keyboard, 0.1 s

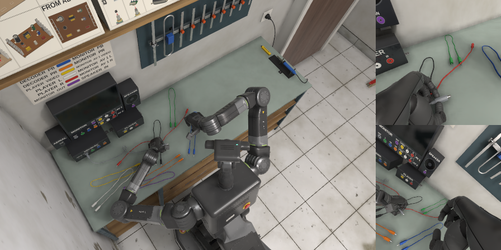R 96 1277 617, 0 100 0, -58 0 82, 8, tips 18 31 106, 18 64 108, 7 43 74, -10 40 66, -22 39 60. L -45 1608 656, 46 87 18, 35 1 -94, 1, tips 18 -35 106, 18 -57 108, 6 -44 73, -10 -40 65, -21 -39 59. Base. Camera 1604, 6 89 45, 100 -6 0

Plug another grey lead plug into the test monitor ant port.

L> a1 r2 x1 middle 0 0 -1 little 0 -1 -1
